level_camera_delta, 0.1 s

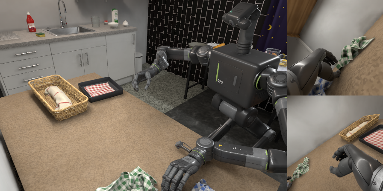R 5 441 853, -4 45 -89, -100 0 4, 29, tips 15 25 124, 21 69 126, 4 69 125, -12 70 121, -28 72 109. L 103 574 373, -45 60 -66, 57 77 30, 27, tips 15 -26 124, 21 -68 125, 4 -68 125, -12 -69 122, -28 -71 109. Base. Camera 603, 2 50 87, 100 -4 0

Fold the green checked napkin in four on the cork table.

R500500500500500500500t500501500i500500500m500500500r500500500l500500500 L494500497500500500502t500502500i500500500m500501500r500499500l500500500 B500500500
